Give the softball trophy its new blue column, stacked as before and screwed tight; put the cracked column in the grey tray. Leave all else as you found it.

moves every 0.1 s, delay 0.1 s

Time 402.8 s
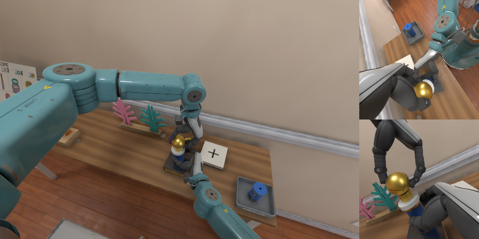C545 R500639337426537557561500579035t515523624i520573625m504572625e563612234 L500616338441580510421440513041t516481624i522424626m504426626e442549324

L495500496500561500500t499489498e491497500
L494500497500561501500t499487498i500510498e489495500
L493500498500560501500t499486497i500511498m501507498e486494500
L493500500500560500500e482495499
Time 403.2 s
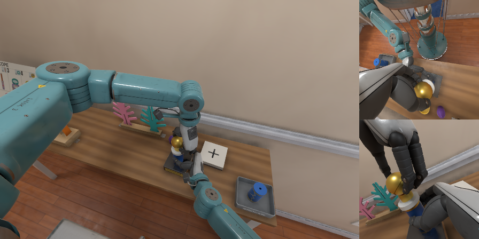C545 R500639337426537557561500579035t515523624i520573625m504572625e563612234 L500616337471580553460440569041t516481624i521424626m504426626e439548324

L493499502500560500500t499485497e481496498
L493499503500561501500t499484497i499511498e482494498
L494499504500561501500e483492498
L495499505500560500500t500487498i499509499m500506499
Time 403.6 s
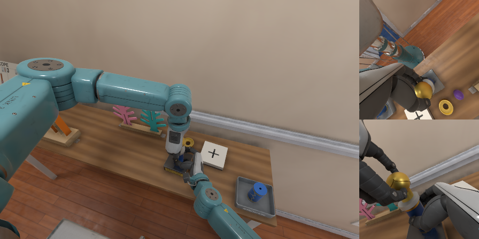C545 R500639337426537557561500579035t515523624i520573625m504572625e563612234 L498616337522580556528440575041t515481624i522424625m504426626e431546323

L497499505500551500500t500494499i500504499m500503499
L498500504500537500500t500501500i500499500m500499500
L500500501500512500500
L501500499500487500500t499502500i500499500m500498500
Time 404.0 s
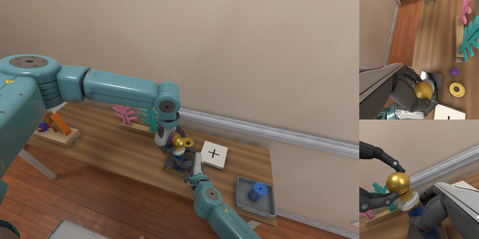C545 R500639337426537557561500579035t514523624i520573625m504572625e563612234 L498616338553580527571440537043t516482624i522423625m504425626e425544322

L503500496501464500500t500502500i500498500m500498500
L505500495500448500500t500505500i500496500m500495500e516502503
L506500496500441500500t500506500i499495500m500493499
L506500498500439500500t500504500i499497500m500495499
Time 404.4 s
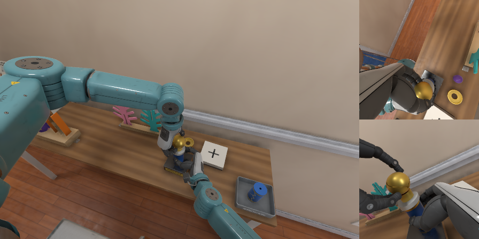C545 R500639337426537557561500579035t514523624i520573625m504572625e563612234 L498616338537580548549440563048t515485624i522420626m504422626e428545322

L507501499500439500500
L507501500499439500500e520504502
L507500501500439500500m500501500e519501502
L506500503500439500500
